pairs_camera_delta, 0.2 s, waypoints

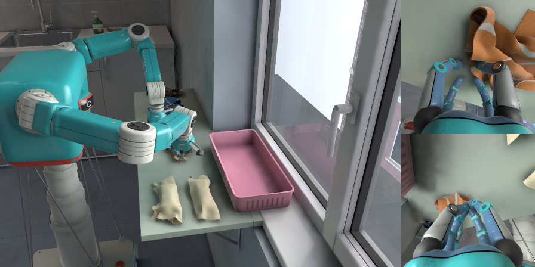R -70 80 1370, -7 61 79, -100 -5 -5, 0, tips 0 -2 123, 7 0 123, 0 6 123, -7 0 119. L -181 12 1591, 1 89 46, 100 3 -8, 36, tips 0 25 123, 24 0 123, 0 -24 123, -24 0 123. Base. Camera 768, -1 -88 -47

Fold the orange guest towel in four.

R: position x=+0 y=+0 z=+0 thumb thumb_x=+0 thumb_y=+12 thumb_z=-9 index index_x=-20 index_y=+0 index_z=-13 middle middle_x=+0 middle_y=-19 middle_z=-13 ring ring_x=+10 ring_y=+0 ring_z=-6 | L: position x=-3 y=-5 z=-1 rotation rx=+0.3 ry=-0.6 rz=+0.7 grip=+1 thumb thumb_x=+0 thumb_y=+0 thumb_z=+0 index index_x=+0 index_y=+0 index_z=-1 middle middle_x=+0 middle_y=+0 middle_z=+0 ring ring_x=-1 ring_y=+0 ring_z=+1 | base forward=+0 left=+0 turn_left=+0.0
